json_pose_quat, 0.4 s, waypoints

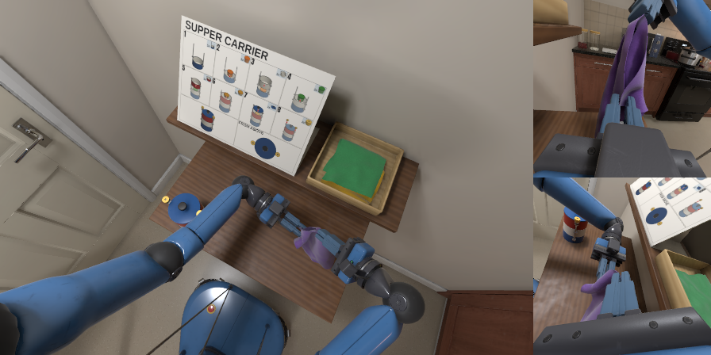R 482 -130 363, 35 81 -47, 81 0 59, 2. L 496 -75 247, -16 -98 -8, -99 16 0, 12. Base. Camera 293 -51 1037, 36 17 -92, 47 -88 2
{"right": {"position": [0.482, -0.130, 0.363], "rotation": [0.110, -0.499, -0.698, -0.501], "gripper": 0.002}, "left": {"position": [0.496, -0.075, 0.247], "rotation": [0.517, 0.476, -0.558, 0.441], "gripper": 0.012}, "base": [0.000, 0.000, 0.000]}

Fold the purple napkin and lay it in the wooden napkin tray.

{"right": {"rotation": [0.110, -0.499, -0.699, -0.501], "gripper": 0.003}, "left": {"rotation": [0.517, 0.475, -0.558, 0.442], "gripper": 0.009}}
